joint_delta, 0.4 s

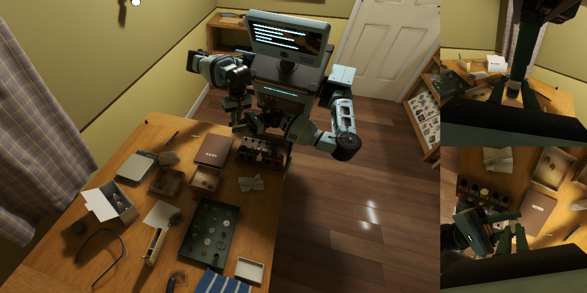R joints 151 24 -90 89 113 -100 22, 516 -97 226, 0 0 -100, 71 -70 0, 10. L joints 115 22 -88 123 -7 -57 85, 523 -104 192, 72 -70 0, -70 -72 -2, 33. Torso joints 260. Base. Camera 1201 190 843, -61 -32 -72, -46 89 0

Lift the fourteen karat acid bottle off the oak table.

R501500501500501499500498 L503498499495502502501500 T499 B500500500
